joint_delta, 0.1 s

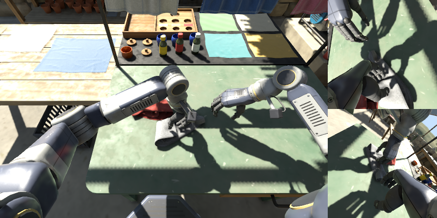R joints 68 59 -78 92 89 -81 -58, 446 -238 873, 0 0 -100, 25 97 0, 50, tips 15 14 125, 21 79 125, 4 79 125, -12 80 122, -28 82 109. L joints 4 57 -69 82 54 -91 1, 416 -46 842, -18 40 -90, -36 82 44, 31, tips 15 -24 124, 21 -70 125, 4 -70 125, -13 -70 122, -28 -72 109. Torso joints 551. Base. Head 0 55. Camera 106 -2 1401, 57 0 -82, 0 -100 0

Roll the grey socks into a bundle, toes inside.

R495501501496504496492500t500499500i500499500m500499500r500500500l500500500 L498508507504506489503499t500500500i500500500m500500500r500500500l500500501 B500500500
